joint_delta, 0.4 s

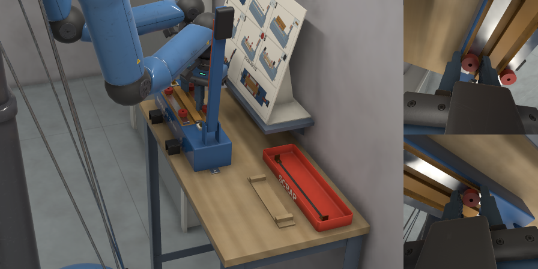R joints -29 7 92 0 -99 -6, 430 -23 97, 0 0 -100, 56 -83 0, 29. L joints -16 5 94 0 -99 -69, 452 106 97, 0 0 -100, -100 -8 0, 29. Torso joints 819. Base. Camera -326 -1362 974, 41 74 -53, 88 -48 0

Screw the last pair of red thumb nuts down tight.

R499501498499500001500 L499500499498501997500 B500500500
